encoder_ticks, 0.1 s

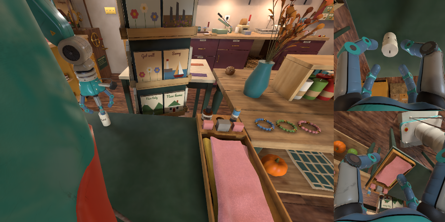R joints 75 55 -65 124 91 -92 -41, 360 -172 315, 0 2 -100, -57 82 1, 44, tips 0 -29 123, 96 0 109, 0 28 123, -95 0 110. L joints 18 105 -80 117 -110 28 -63, 168 553 90, 1 1 -100, -6 -100 -1, 54, tips 0 34 123, 34 0 123, 0 -33 123, -34 0 123. Torso joints 587. Base. Head 52 38. Camera 129 68 393, 48 62 -62, 79 -61 0
2900,2674,1312,3454,3079,1004,1578,44,0,-29,123,96,0,109,0,28,123,-95,0,110,2251,3244,1134,3377,795,2363,1333,54,0,34,123,34,0,123,0,-33,123,-34,0,123,587,0,0,2048,2641,2483

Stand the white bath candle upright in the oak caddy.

2900,2674,1312,3454,3079,1004,1578,44,0,-29,123,95,0,109,0,29,123,-96,0,109,2250,3240,1134,3375,790,2364,1338,52,0,31,123,31,0,123,0,-31,123,-31,0,123,587,0,0,2048,2641,2483
